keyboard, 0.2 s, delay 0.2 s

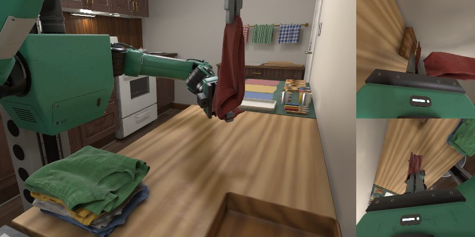R 119 -39 575, 5 99 10, -95 8 -29, 3. L 129 195 605, 29 28 -91, -7 -95 -31, 4. Base. Camera 352, 0 32 95, 100 1 0

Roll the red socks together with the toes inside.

R> a1 f2 w2 x3 L> s1 i2 e1 l5 x4
